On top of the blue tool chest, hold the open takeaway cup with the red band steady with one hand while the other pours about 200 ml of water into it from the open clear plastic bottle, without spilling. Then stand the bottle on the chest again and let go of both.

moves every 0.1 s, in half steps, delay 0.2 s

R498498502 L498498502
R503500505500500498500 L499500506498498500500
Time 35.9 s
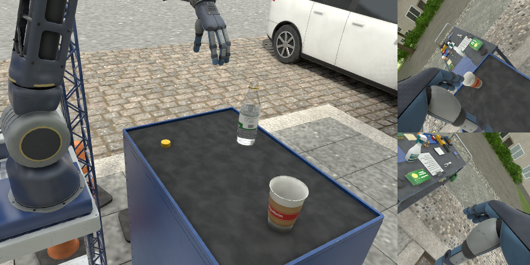C530 R445538321500600500547500412081t513490603i518589604m503590605r489590602e356495376 L510553447500600500452500588081t513510603i518411604m503411605r489410602e442498417

R513504508503498496500 L500502510494494501500
R530514517507496493500 L503506521488490502500
R546522526510494487500 L505510533479484503500
R560528530512494486500 L507516542475478506500
R565532533513494484500 L508518548473474506500
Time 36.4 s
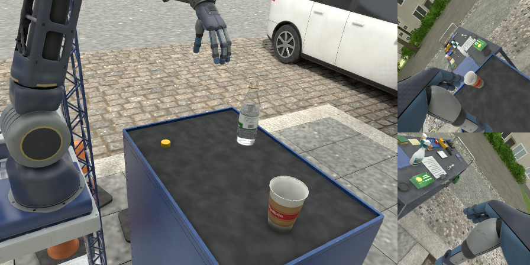C530 R450540324504600504549501413081t513490603i518589604m503590605r489590602e358494375 L511554450499600494448505585081t513510603i518411604m503411605r489410602e444499419

R565536533513492484500 L508522550471474505500
R563538535513492484500 L508526550471474505500
R563540533512494486500 L510530550473474506500
R563542533512494486500 L510530552473474506500
R563544535512494486500 L510532552472476508500
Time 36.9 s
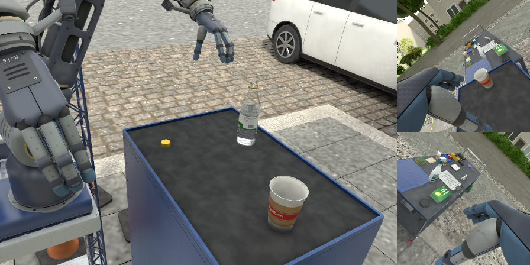C530 R468550333517597516555504417081t513490603i518589604m503590605r489590602e366494370 L514560461499595468429522567081t513510603i518411604m503411605r489410602e452505431

R563544535511494486500 L510536552472474508500
R562544532510494487500 L510538552473474506500
R562544532510494487500 L510540552473474506500
R562544532511494486500 L512540553473474506500
R560546532512494486500 L510542550473472506500
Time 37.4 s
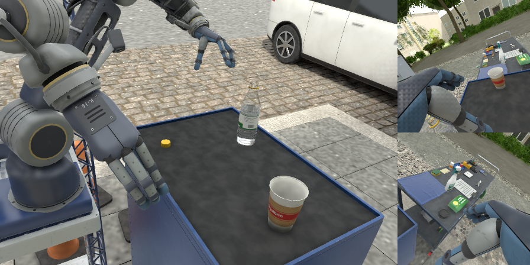C530 R486562342527592528560506420081t513490603i518589604m503590605r489590602e378496364 L517570474504583445414531541081t513510603i518411604m503411605r489410602e458514445

R560548532512494488500 L510544548473472506500
R560548532510494487500 L512544549473474506500
R559548534511494486500 L512546549475474506500
R558548532511494486500 L511546544475474506500
R558550532511494486500 L511546542473472506500
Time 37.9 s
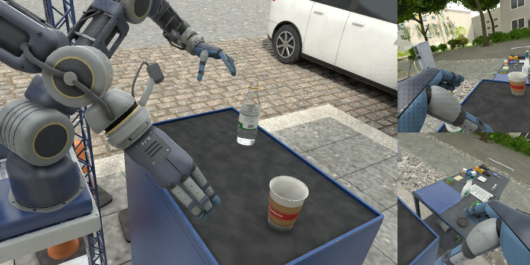C530 R503575351535585539565507425081t513490603i518589604m503590605r489590602e393500359 L521581487515567427406533510081t513510603i518411604m503411605r489410602e461526457

R558550532512494486500 L512546540473472506500e514542525
R557550534512494486500 L512546538475472506500e519540519
R556552532512494486500 L515546533475472506500
R555552533512492486500 L513546531475472504500e512534514
R554554531512494486500 L512546526475470504500e519532509
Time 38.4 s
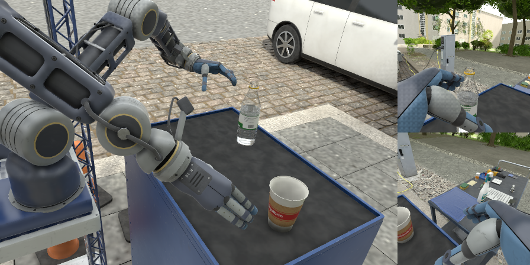C530 R520589361543575550571506429081t513490603i518589604m503590605r489590602e410509358 L525593498532549419406526478081t513510603i518411604m503411605r489410602e464537466

R553554533513494484500 L514544523475470504500e517526505
R553554535513492482500 L515542519475470504500e522524500
R551556535515492482500 L514540512475470502500e525522496
R551556535515492480500 L515538507477470502500
R545554534517492481500 L514534500477472502500
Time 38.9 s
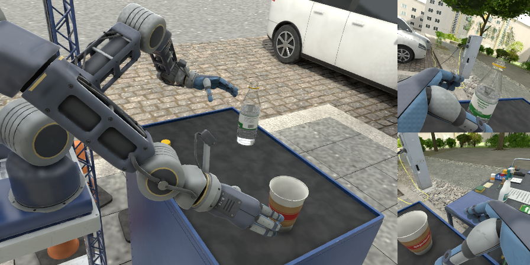C530 R535604370549562561576504435081t513490603i518589604m503590605r489590602e427523356 L530605504553532421415514449081t513510603i518411604m503411605r489410602e468545468

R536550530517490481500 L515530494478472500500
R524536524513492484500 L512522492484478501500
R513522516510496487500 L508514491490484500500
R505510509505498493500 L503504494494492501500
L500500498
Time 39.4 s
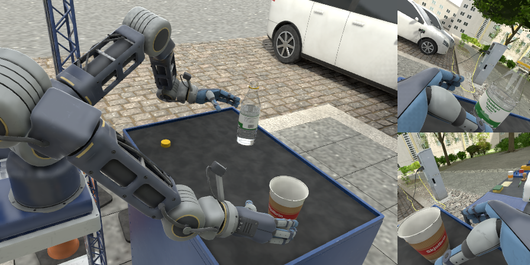C530 R546616378552545573581501442081t513490603i518589604m503590605r489590602e440542351 L535613504570519431430501429081t513510603i518411604m503411605r489410602e472547466

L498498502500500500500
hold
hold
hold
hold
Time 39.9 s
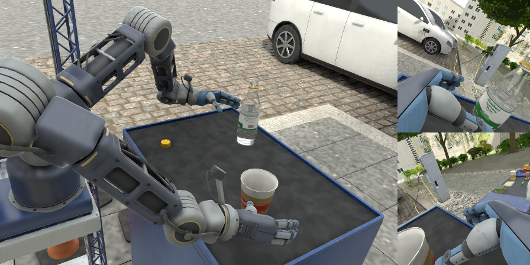C530 R546617379553542574582500442081t513490603i518589604m503590605r489590602e441545350 L536614503572518433432500427081t513510603i518411604m503411605r489410602e472546466

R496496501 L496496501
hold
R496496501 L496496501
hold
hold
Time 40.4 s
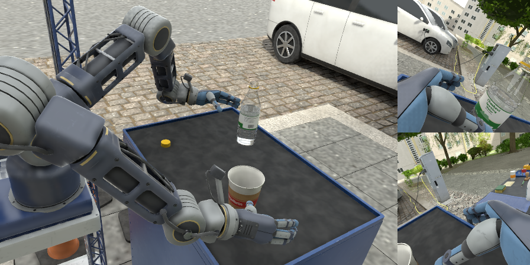C530 R546617379553542574581500442081t513490603i518589604m503590605r489590602e441544350 L535613503572518433432500427081t513510603i518411604m503411605r489410602e472546466

R486502512500496500500 L507500493500502498500
R472506522500488500500 L519504485500506498500
R465508531500478500500 L533510475500512500500
R462512536500470500500 L541512470500518500500
R466514537502466500500 L544512465500520500500
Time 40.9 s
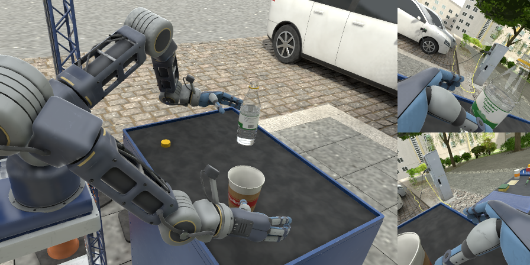C530 R542618382548543577585500447081t513490603i518589604m503590605r489590602e440544349 L538614501570517430429500429081t513510603i518411604m503411605r489410602e473547466

R471514538502466500500 L540512464500518500500
R480518545500474498500 L534508463500510498500
R489524557500484498500 L530508464r500503500
R498524559500492500500 L524506467500500500500t500495501i500503501m500502500
R504520549r500497500e519518534 L519504473t500496501i500504501m500505500r500504500
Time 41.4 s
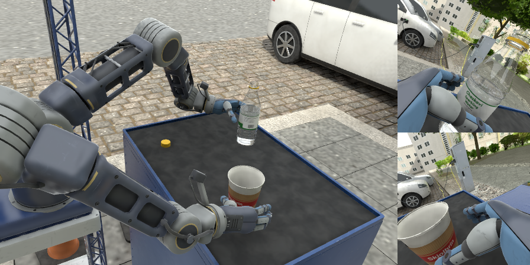C530 R535623393526542587596500471081t513490603i518589604m503590605r489590602e440550340 L549618491560517421420501440081t513510603i518411604m503411605r489410602e479552464

R504514535t500505501i500497501m500498500e514512529 L511500482t500495501i500505501r500505500
R503508521t500503501m500497500e509508520 L506500489i500504500m500505500
R501502508t500506501i500496501m500497500e503502509 Lt500494501i500502501m500501500
Rt500499500i500499500 L500498498t500499500i500501500m500502500
Rt500499500
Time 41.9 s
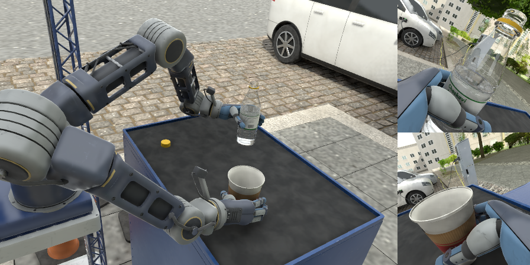C530 R536627403524542587596500473081t513493604i518587605m503588605r490587602e444554347 L554619485560517422420500440075t513505605i518417605m503416605r490417602e482552461

Rt500505500i500495500m500494500r500494500 Lt500496499i500504499m500506500r500506500
Rt500513500i500487500m500488500r500488500 Lt500489500i500510500m500512500r500512500
Rm500488500r500488500 Lt500489500i500511500m500512500r500512500
Rt500499500i500501500m500501500r500495500 Lt500488500i500512500m500512500r500512500
Rt500503501i500501501m500503500 Lt499503500i500506500m500505500r500505500
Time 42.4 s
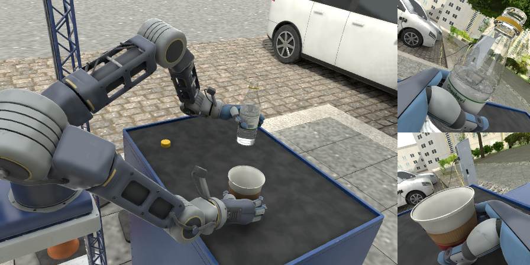C530 R536627403524542587596500473066t513500605i518578605m503579605r490579602e444554347 L554619485560517422420500440060t513497605i518424606m503425605r490425602e482552461

Rm500504500 Li500496500m500505500r500499500
Rt500507500i500495500m500497500r500497500 Lt500497500i500500499m500500499r500500499
Rt500505500 Lt501489500i500502500m500501500
Li500505500m500499500r500501500
Rr500499500 Lt500493500m500501500
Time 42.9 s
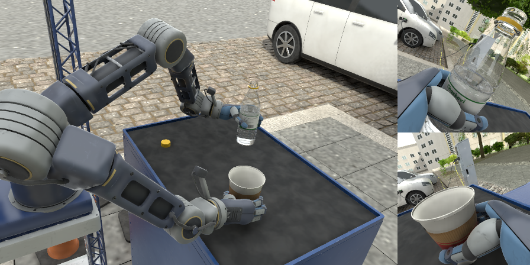C530 R536627403524542587596500473065t512501605i518579606m503579605r490575602e444554347 L554619485560517422420500440053t513497605i518429605m504432605r489429602e482552461

Lm500502500
Rt500505501 Lt500496500r500502500
Rt500506500m500499500
Lt500494500i500504500
Lt500487499i500507499m500504499r500503500
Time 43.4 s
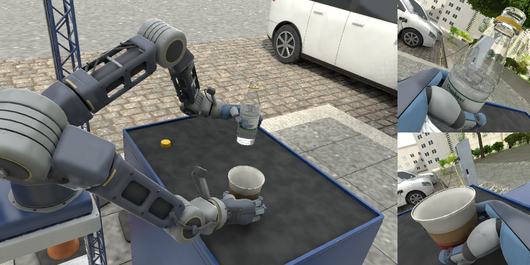C530 R536627403524542587596500473064t512501605i518577605m503577605r490574602e444554347 L554619485560517422420500440049t513493604i518430605m504432605r489429602e482552461

L498496502t501482499i500510499m500505499r500504500
L498490498
L499480492500502498500t501484499m500505499r500505500
L504468476503506492500
L507466461506510487500
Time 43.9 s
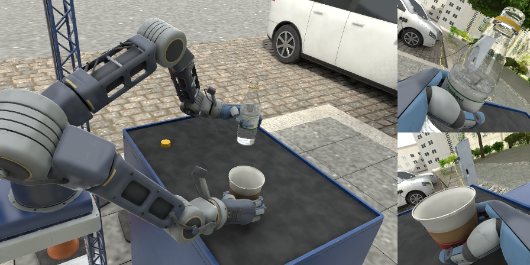C530 R536627403524542587596500473063t512502604i518577605m503577605r490574602e444554347 L554618485560517422420500440045t512490604i518433605m503433605r489429602e482551460

L509468449511514482500
L509474445516518478500
L511480443516520476500
L512484441518520475500
L510488439520520475500
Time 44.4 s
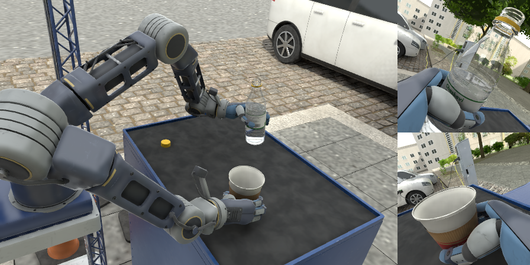C530 R536627403524542587596500473063t512502604i518577605m503577605r490574602e444554347 L557611473552517416415518451045t512491604i518433605m503434605r489430602e483548457

L511488433520520477500
L513490431520520477500
L513490431522518477500
L511492431522518479500
L511492431524518480500e524498465
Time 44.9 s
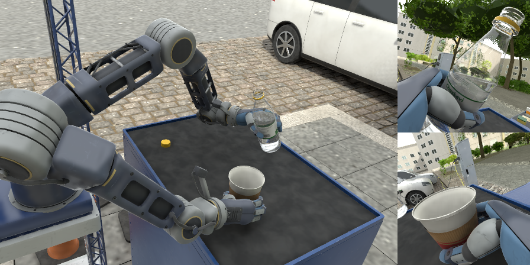C530 R536627403524542587596500473063t512502604i518577605m503577605r490574602e444554347 L561609455540522411415544472045t513491604i518433605m503434605r489430602e487550453

L511494433526516480500
L509496433526516480500
L508496437526516480500
L508498439526514480500
L505498444528512480500
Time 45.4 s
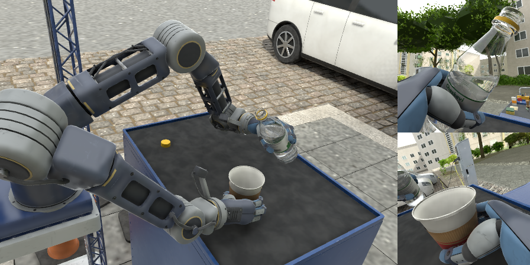C530 R536627403524542587596500473063t512502604i518577605m503577605r490574602e444554347 L564609436532536412422563497045t513491604i517433605m503434605r489430602e493549444

L503500448530512481500
L500500453530512481500
L499502459529512483500
L495502469527510484500
L494502477527508484500
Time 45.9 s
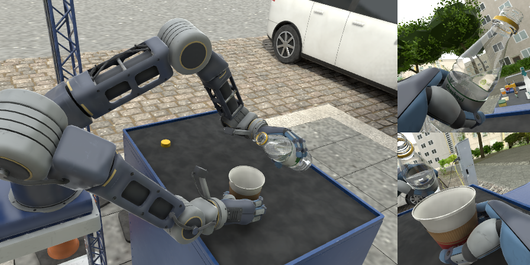C530 R536627403524542587596500473063t512502604i518577605m503577605r490574602e444554347 L566611422530552420436573524045t513491604i517433605m503434605r489430602e496546435

L493500483523506486500
L493498491518504489500
L492500497513504494500
L494498499509502497500
hold
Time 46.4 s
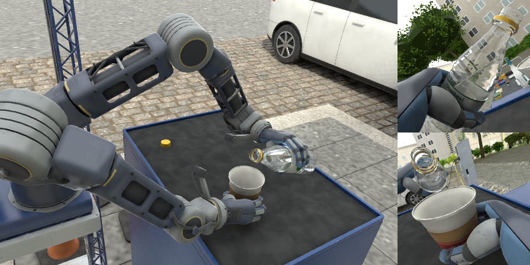C530 R536627403524542587596500473063t512502604i518577605m503577605r490574602e444554347 L565613417532564430447573543045t514491604i518433605m503434605r489430602e497542429

L498494502500500498500
hold
hold
L498494500503500494500t499484499r501505499
Rt501505501i500496501 L500492498508498489500
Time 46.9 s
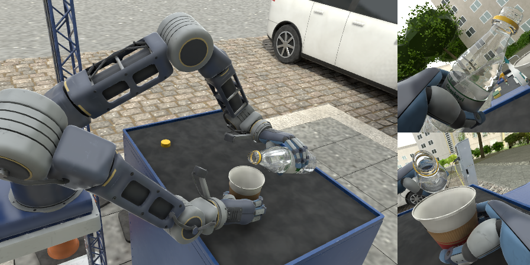C530 R536627403524542587596500473063t512502604i518577605m503577605r490574602e444554347 L565613417532565432448573545045t514491604i517433605m503434605r489430602e497542429

L502486500511498482500
L502482502512500478500t500480497i500511499m500506499r500503500
L499482504511500482500
L500484502509500485500
L498488502506500487500
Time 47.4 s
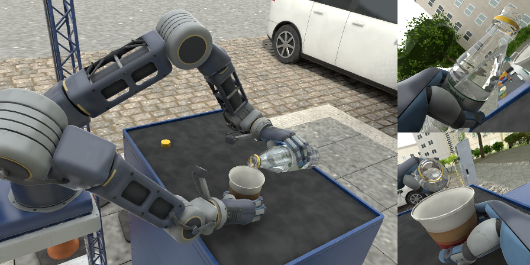C530 R536627403524542587596500473063t513502605i518577606m503577605r490574602e444554347 L566611417542565437458575550044t514491604i518434605m503434605r490430602e496540428

L498490502506500491500
L498490502503500492500
L498490502503500494500
L496492501503500496500
L496492501
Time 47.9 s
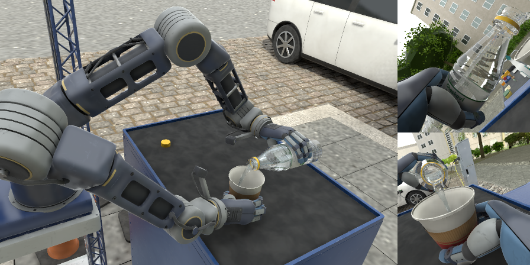C530 R536627403524542587596500473063t513502605i518577606m503577605r490574602e444554347 L567609417548564440465577554044t514490604i518434605m503435605r489430602e495539427

L496494501502500498500
L498494502503500496500
L498494502
L496494501500500498500
L496494501
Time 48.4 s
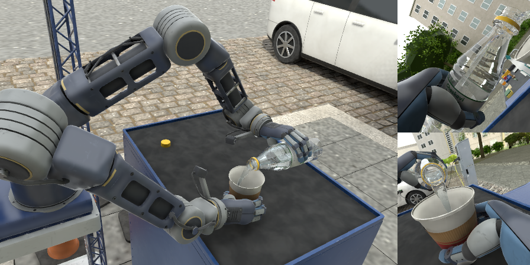C530 R536627403524542587596500473063t513502605i518577606m503577605r490574602e444554347 L567608417550564441467576555044t514490604i518434605m503435605r489430602e495538427

L498494502500500498500
L498494502
L496494501502500498500
hold
hold
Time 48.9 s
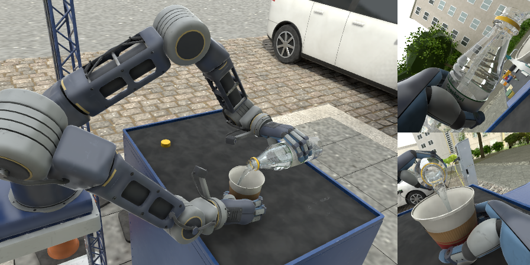C530 R536627403524542587596500473063t513502605i518577606m503577605r490574602e444554347 L567607417551564442468577555044t514490604i518434605m503435605r489430602e495538427

L498494502500500498500
hold
L496494501500500498500
hold
L496494501502500498500
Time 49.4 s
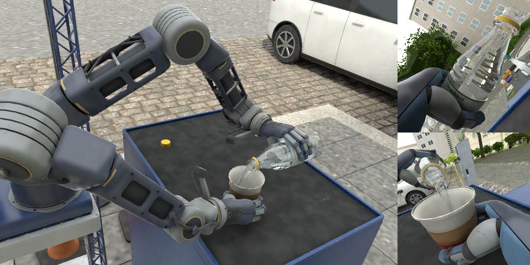C530 R536627403524542587596500473063t513502605i518577606m503577605r490574602e444554347 L567607417551563442469577556044t513490604i518434605m503435605r489430602e495538427

hold
L498494500500500498500
L498494502500500498500
hold
L496494501
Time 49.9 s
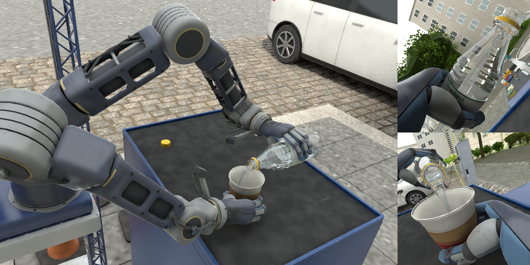C530 R536627403524542587596500473063t513502605i518577606m503577605r490574602e444554347 L567607417552563443470577557043t513490604i518434605m503435605r489430602e494537427

Rt499505500i500496500 L496494499500500498500
hold
L498494502502500498500
hold
L496494501
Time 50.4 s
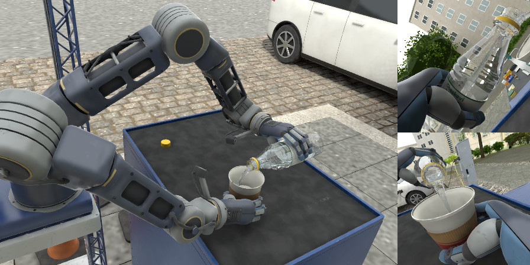C530 R536627403524542587596500473063t512502605i518577606m503577605r490574602e444554347 L567606417553563443471577557043t513490604i518434605m503435605r489430602e494537427

L496496501500500498500
L496494501
L496494501500500498500
hold
L498494502502500498500
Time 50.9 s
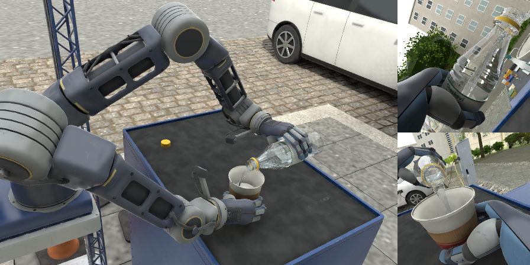C530 R536627403524542587596500473063t512502605i518577606m503577605r490574602e444554347 L567606417554563444472577558043t513490604i518434605m503435605r489430602e494537427

Rt501506500
hold
L496496501500500498500
L496494501
hold
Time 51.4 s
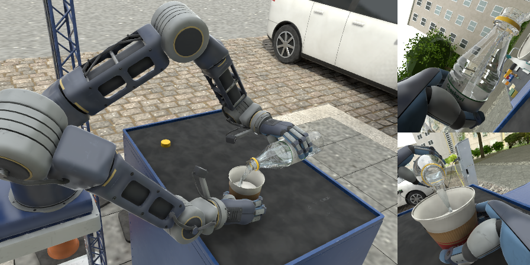C530 R536627403524542587596500473063t512502604i518577606m503577605r490574602e444554347 L567605417555563444473576559043t513490604i518434605m503435605r489430602e494536427

L496494499500500498500
hold
hold
L498496502
hold
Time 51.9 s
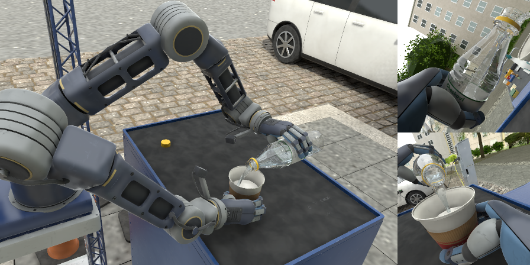C530 R536627403524542587596500473063t512502604i518577606m503577605r490574602e444554347 L567605417556562444474577559043t513490604i518434605m503435605r489430602e494536427

hold
hold
hold
hold
L498504502497500506500
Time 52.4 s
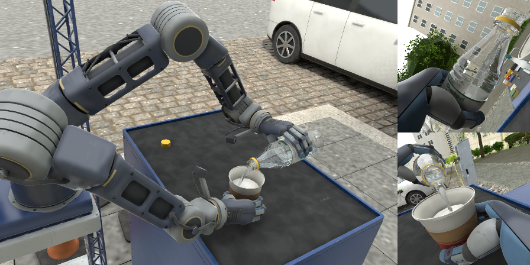C530 R536627403524542587596500473063t512502604i518577606m503577605r490574602e444554347 L567605417556562444474577559043t513490604i518434605m503435605r489430602e494536427

L497510504494502513500
L497518504490502521500
L498520502485500528500
L496522499483500532500
L494520499483500532500
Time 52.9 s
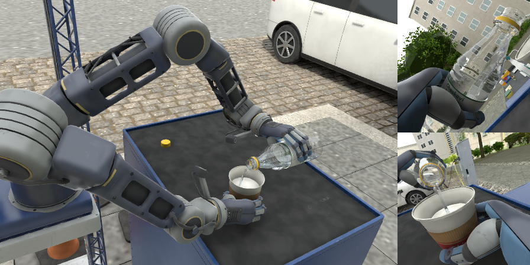C530 R536627403524542587596500473063t512502604i518577606m503577605r490574602e444554347 L567608417548564440466576555043t513490604i518434605m503435605r489430602e495538427

L494512501479498529500e510518502
L495504505475496526500
L500496514474494524500
L502492525470492519500
L498490534469490517500
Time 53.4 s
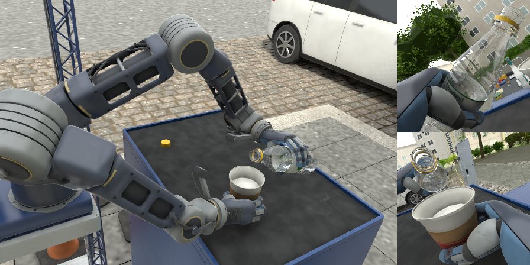C530 R536627403524542587596500473063t512502604i518577606m503577605r490574602e444554347 L566612417531562428444573539043t513490604i518434605m503434605r489430602e497543429

L495488542471490517500
L494490550471488517500
L491492555471486517500
L490492561472486520500
L487494565472486520500
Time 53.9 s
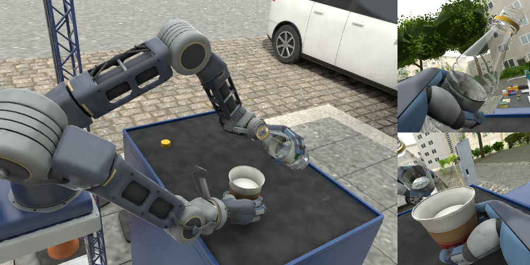C530 R536627403524542587596500473063t512502604i518577606m503577605r490574602e444554347 L566610427530545416429569512043t513490604i518434605m503434605r489430602e496547437

L484496570472484520500
L484496574474482520500
L484496574476482520500
L482498574476482520500
L479500576476482522500
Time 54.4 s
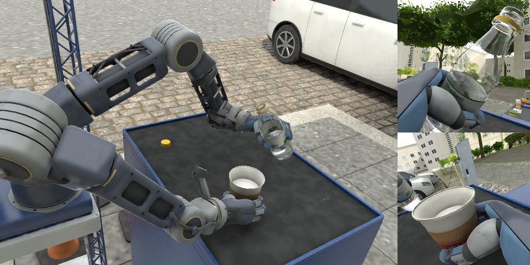C530 R536627403524542587596500473063t512502604i518577606m503577605r490574602e444554347 L563609445536529411417554484043t513490604i518434605m503434605r489430602e492549447

L479502576478480523500
L482504574480480523500
L482504570480480523500
L481506566482480523500
L481508564482480523500
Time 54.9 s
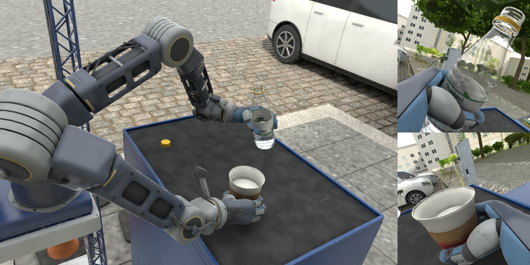C530 R536627403524542587596500473063t512502604i518577606m503577605r490574602e444554347 L559610465546519413413530460043t513490604i518434605m503434605r489430602e486549454

L484514562484480526500
L482518562486480524500
L484522550491484517500
L488526537494492509500
L492520521497496506500
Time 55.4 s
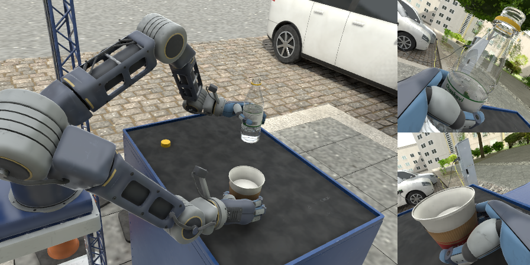C530 R536627403524542587596500473063t512502604i518577606m503577605r490574602e444554347 L555614482558517420419504442043t513490604i518434605m503434605r489430602e482548458

L496512510
hold
hold
L496496499
hold
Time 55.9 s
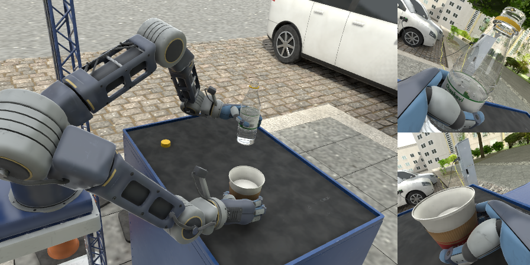C530 R536627403524542587596500473063t512502604i518577606m503577605r490574602e444554347 L554619486560518422420500439043t513490604i518434605m503434605r489430602e482552461

hold
hold
hold
hold
hold
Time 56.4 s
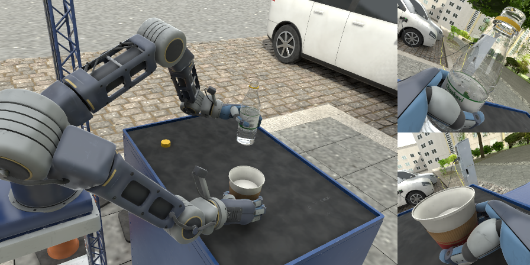C530 R536627403524542587596500473063t512502604i518577606m503577605r490574602e444554347 L554619486560518422420500439043t513490604i518434605m503434605r489430602e482552461

hold
hold
Lt502480498m500507499r500503500
hold
hold
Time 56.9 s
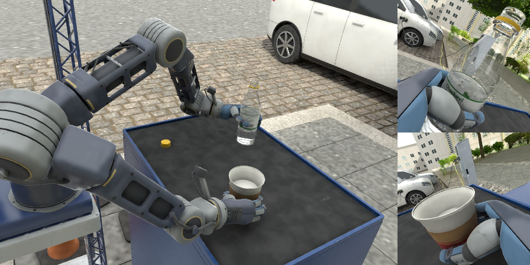C530 R536627403524542587596500473063t512502604i518577606m503577605r490574602e444554347 L554619486560518422420500439043t513490604i518434605m503434605r489430602e482552461

hold
hold
hold
hold
hold
